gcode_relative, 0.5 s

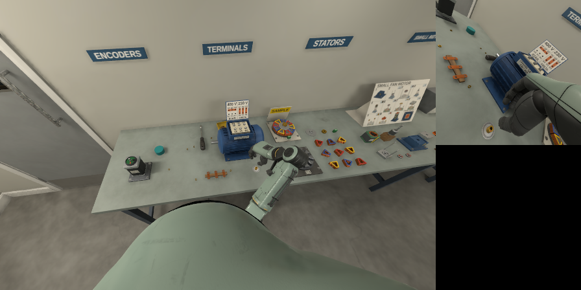R 482 -303 103, 14 -3 -99, 92 38 11, 30, tips 20 32 149, 31 80 150, 8 80 150, -14 48 79. Base. Camera 103 -15 783, 60 -11 -79, -19 -98 0

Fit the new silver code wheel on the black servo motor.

G91 G1 X-4.0 Y-34.3 Z-22.4 A1.8 B6.4 C0.1 S29.3
